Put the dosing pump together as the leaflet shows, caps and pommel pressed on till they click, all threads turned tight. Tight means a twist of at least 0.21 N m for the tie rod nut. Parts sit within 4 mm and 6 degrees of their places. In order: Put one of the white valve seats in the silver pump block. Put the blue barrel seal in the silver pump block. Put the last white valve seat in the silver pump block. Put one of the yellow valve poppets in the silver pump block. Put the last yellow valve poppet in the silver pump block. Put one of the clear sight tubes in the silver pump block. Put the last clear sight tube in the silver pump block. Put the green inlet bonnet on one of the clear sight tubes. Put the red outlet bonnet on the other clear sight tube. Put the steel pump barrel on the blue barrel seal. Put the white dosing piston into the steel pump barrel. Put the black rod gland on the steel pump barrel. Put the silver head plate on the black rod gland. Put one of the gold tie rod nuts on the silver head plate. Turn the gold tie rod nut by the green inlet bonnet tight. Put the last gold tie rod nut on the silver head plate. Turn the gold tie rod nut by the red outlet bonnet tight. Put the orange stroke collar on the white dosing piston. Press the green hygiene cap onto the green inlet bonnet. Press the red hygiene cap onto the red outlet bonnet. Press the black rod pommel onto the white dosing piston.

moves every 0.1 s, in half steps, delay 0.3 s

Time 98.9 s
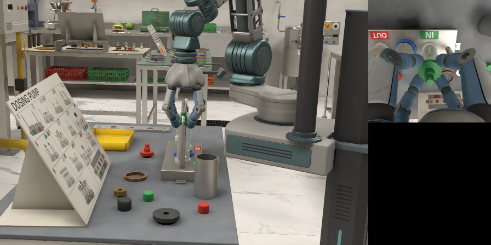C513 R504576578500600500425500433037t500472657i528500657m500528657r472500658e545472623

Rt500495500i505500500m500505500
Rt500497500i503500500m500503500r497500500
hold
R500494500t500499500i501500500m500501500r499500500
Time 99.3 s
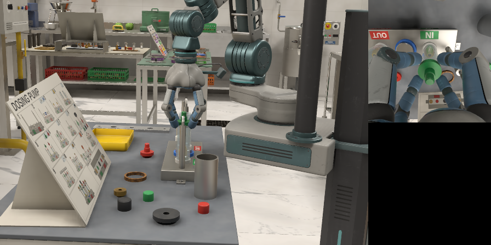C513 R504576578500600500425500433047t500467657i533500657m500533657r467500657e545472623

R500482500r499500500
R500464500m500501500
R499448501
R491440511500502500500
R478440529500506500500
